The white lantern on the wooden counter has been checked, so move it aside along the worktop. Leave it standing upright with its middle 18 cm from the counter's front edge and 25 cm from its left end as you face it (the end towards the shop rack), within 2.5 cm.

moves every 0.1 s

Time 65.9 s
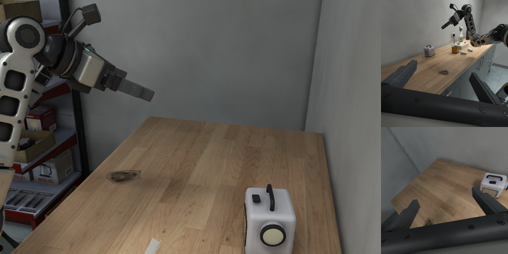C523 R478553417572551548551508415110e416588363 L413567532547507412415530457110e340615565

R544520479496515510500
R544520479496515509500
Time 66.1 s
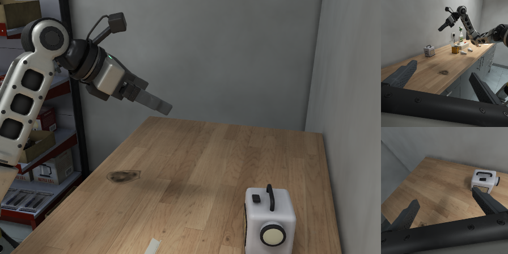C523 R487558413572558538541509409110e416584361 L413567532547507412415530457110e340615565

R543520480496515509500
R543520480496515509500
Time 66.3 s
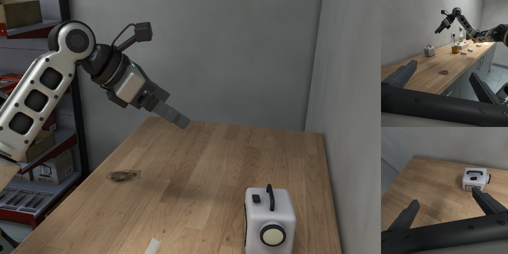C523 R497562409571564529531508405110e416578359 L413567532547507412415530457110e340615565

R543520480496515509500
R542522480496515509500
